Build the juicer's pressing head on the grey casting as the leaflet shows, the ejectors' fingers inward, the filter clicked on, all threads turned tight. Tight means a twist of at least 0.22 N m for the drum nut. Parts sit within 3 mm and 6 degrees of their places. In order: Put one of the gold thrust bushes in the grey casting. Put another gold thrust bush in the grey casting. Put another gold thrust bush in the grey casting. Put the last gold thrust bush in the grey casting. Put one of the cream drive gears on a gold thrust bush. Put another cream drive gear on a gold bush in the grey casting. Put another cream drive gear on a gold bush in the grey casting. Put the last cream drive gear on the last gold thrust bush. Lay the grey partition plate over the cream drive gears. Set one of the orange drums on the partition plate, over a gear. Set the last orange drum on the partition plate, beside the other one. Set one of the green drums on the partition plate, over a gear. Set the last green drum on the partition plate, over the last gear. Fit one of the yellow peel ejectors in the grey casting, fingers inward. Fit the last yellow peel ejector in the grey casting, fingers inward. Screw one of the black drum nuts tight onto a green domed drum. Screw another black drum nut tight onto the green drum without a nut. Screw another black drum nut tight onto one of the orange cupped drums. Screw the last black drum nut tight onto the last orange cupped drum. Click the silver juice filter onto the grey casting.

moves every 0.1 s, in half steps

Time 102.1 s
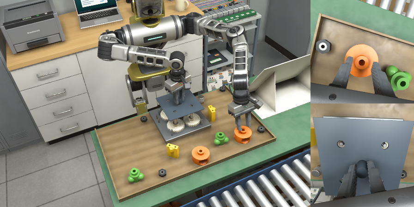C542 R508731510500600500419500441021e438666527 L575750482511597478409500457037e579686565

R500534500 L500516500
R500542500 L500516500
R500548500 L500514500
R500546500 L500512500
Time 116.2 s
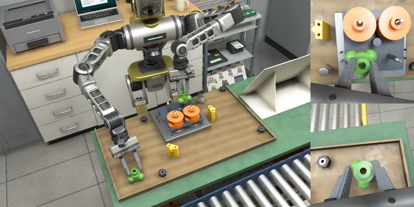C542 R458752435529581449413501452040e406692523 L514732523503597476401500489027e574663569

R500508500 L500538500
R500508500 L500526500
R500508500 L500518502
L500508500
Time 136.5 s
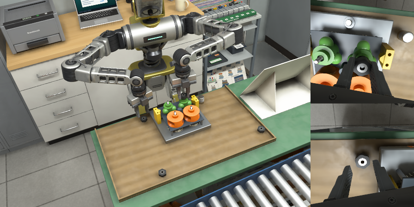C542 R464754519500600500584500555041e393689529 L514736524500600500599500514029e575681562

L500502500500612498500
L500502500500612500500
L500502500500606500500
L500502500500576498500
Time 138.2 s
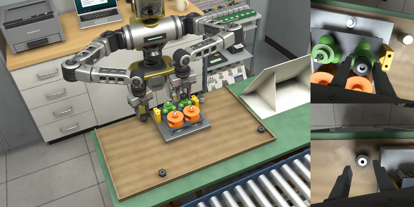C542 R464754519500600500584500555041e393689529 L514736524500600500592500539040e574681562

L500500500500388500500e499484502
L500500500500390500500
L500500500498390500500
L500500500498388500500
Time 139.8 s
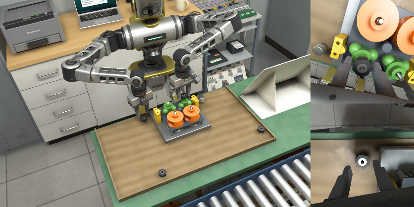C542 R464754519500600500584500555041e393689529 L514736524500600500417500443040e572668565

L500500500500392500500
L500500500500410500500
L500500500500434500500
L500498500500464500500
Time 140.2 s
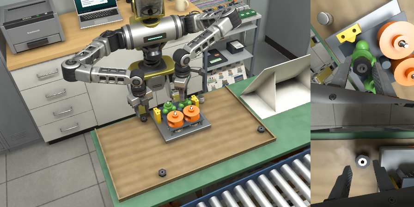C542 R464754519500600500584500555041e393689529 L514736524500600500471500404040e570664566

L500500500
hold
L500500500500502500478
L500500500
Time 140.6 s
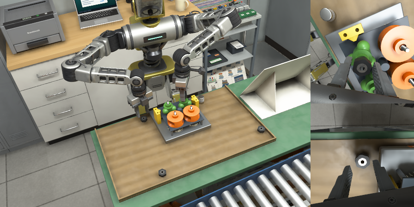C542 R464754519500600500584500555041e393689529 L514736524500600500475500403038e570664566

hold
hold
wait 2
L500500500500546500500
L500500500500592500500
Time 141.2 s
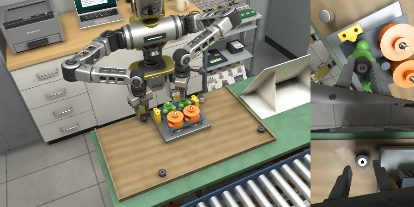C542 R464754519500600500584500555041e393689529 L514736524500600500463500407029e570665566

L500500500500610500500
L500500500500612500500
L500500500500612500500e505516497
L500500500500610500500
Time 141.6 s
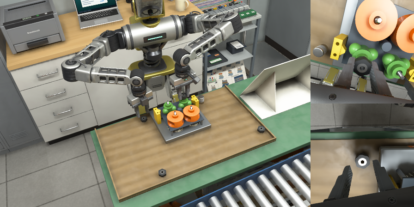C542 R464754519500600500584500555041e393689529 L514736524500600500406500465029e572669565

L500500500500610500500
L500500500500612500500
L500500500500612498500
L500500500500612498500
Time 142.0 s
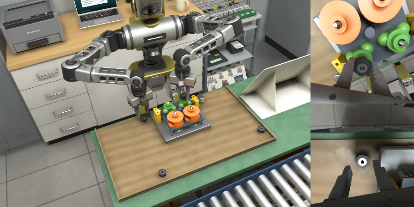C542 R464754519500600500584500555041e393689529 L514736524500600500411500546029e573673564

L500500500500612498500e501510498
L500500500500612498500
L500500500500612498500
L500500500500612498500
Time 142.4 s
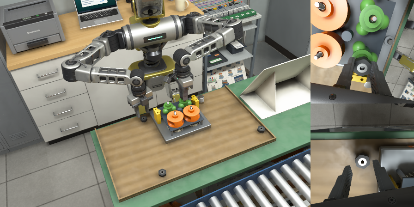C542 R464754519500600500584500555041e393689529 L514736524500600500475500597029e574677563

L500500500500610498500
L500500500500610498500e502506500
L500500500500612498500
L500500500500612498500
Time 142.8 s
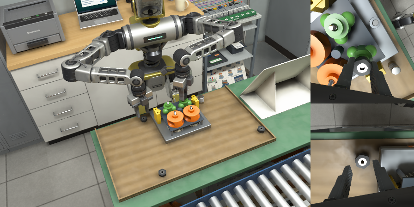C542 R464754519500600500584500555041e393689529 L514736524500600500555500584029e574679563

L500500500500612500500
L500500500500612500500
L500500500500612500500
L500500500500612500500e502506500
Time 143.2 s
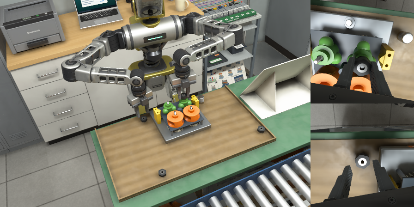C542 R464754519500600500584500555041e393689529 L514736524500600500599500515029e575682562

L500500500500612500500
L500500500500608500500
L500500500500586500500
L500500500500560500500
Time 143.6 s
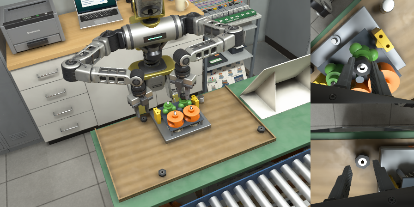C542 R464754519500600500584500555041e393689529 L514736524500600500582500443029e575684562

L500500500500532500500
L500500500500512500511
hold
hold
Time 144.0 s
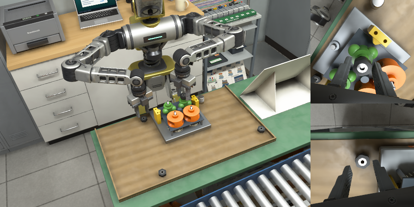C542 R464754519500600500584500555041e393689529 L514736524500600500573500432040e575685562

hold
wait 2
L500500500500454500500
L500500500500406500500e501484504
L500500500500390500500
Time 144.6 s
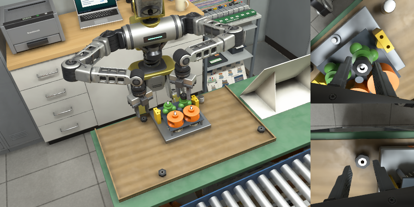C542 R464754519500600500584500555041e393689529 L514736524500600500592500460040e575683562

L500500500500390500500
L500500500500388500500
L500500500498388500500
L500500500498388500500
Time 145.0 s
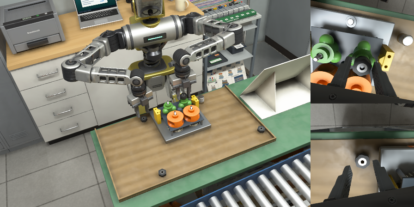C542 R464754519500600500584500555041e393689529 L514736524500600500591500541040e574681562

L500500500500388500500
L500500500500388502500e499486502
L500500500500390502500
L500500500500390500500
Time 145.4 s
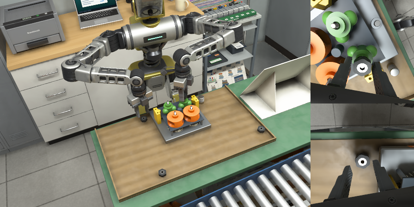C542 R464754519500600500584500555041e393689529 L514736524500600500531500595040e574679563

L500500500500388500500
L500500500500388500500e497482503
L500500500500388500500
L500500500500388500500
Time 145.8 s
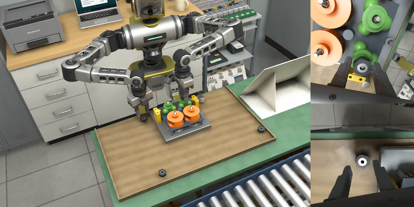C542 R464754519500600500584500555041e393689529 L514736524500600500450500587040e574675563

L500500500500390500500
L500500500498390500500
L500500500498388500500e495478505
L500500500500388500500
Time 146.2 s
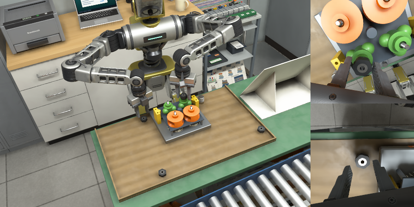C542 R464754519500600500584500555041e393689529 L514736524500600500402500521040e573672564

L500498500500388500500
L500500500500388500500
L500500500500390500500
L500500500500390500500e491476504
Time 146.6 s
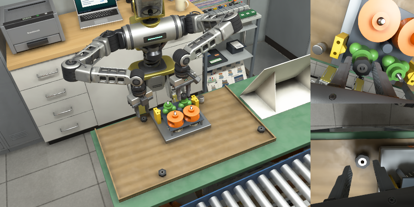C542 R464754519500600500584500555041e393689529 L514736524501600500419500442040e571668565

L500500500500392502500
L500500500500410500500
L500500500500434500500
L500500500500464500500
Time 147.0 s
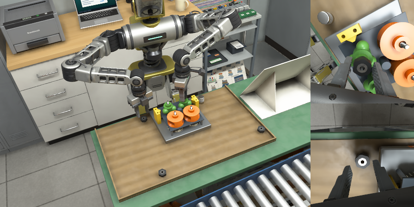C542 R464754519500600500584500555041e393689529 L514736524500600500473500404040e570664565

hold
hold
L500500500500500500478
hold
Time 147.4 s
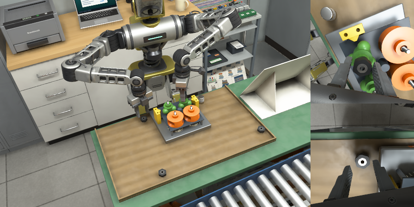C542 R464754519500600500584500555041e393689529 L514736524500600500478500402032e570664566

hold
hold
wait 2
L500500500500548500500
L500500500500594500500
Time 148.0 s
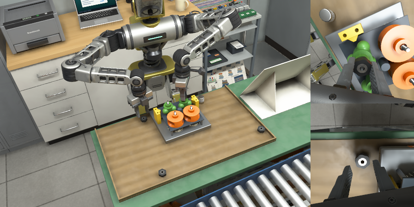C542 R464754519500600500584500555041e393689529 L514736524500600500465500406029e570665565

L500500500500610500500
L500500500500610500500
L500500500500612500500e506514499
L500500500500612500500
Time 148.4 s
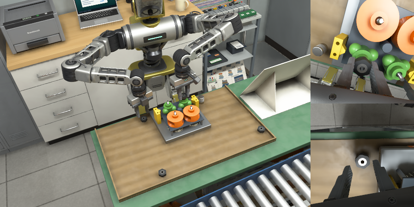C542 R464754519500600500584500555041e393689529 L514736524500600500407500463029e572669564

L500500500500612500500
L500500500500612500500
L500500500500612500500
L500500500500610500500
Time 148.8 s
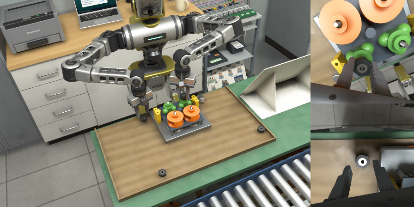C542 R464754519500600500584500555041e393689529 L514736524500600500410500544029e573674564

L500500500500610500500
L500500500500612498500e501508498
L500500500500612498500
L502500500500612500500
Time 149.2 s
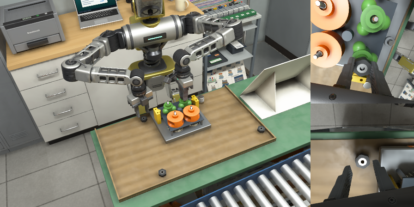C542 R464754519500600500584500555041e393689529 L514736524500600500472500596029e574677563

L502500500500612498500
L502500500500612498500
L502500500500612500500
L502500500500612500500e500508498
